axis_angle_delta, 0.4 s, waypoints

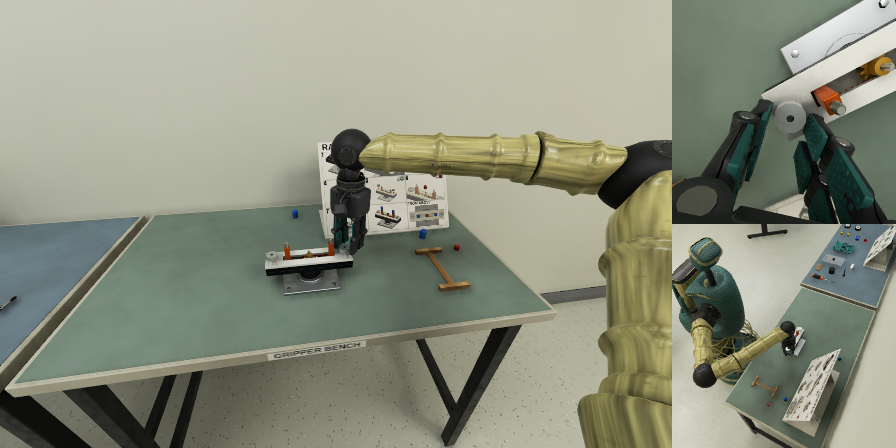R 663 -189 94, 0 0 -100, 77 63 0, 34. Head -14 32. Camera 137 -23 487, 82 -21 -53, -24 -97 0

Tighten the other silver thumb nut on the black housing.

position: 0.2 0.1 0.0; rotation: 0.02 0.01 1.00 5.9; gripper: 1.9
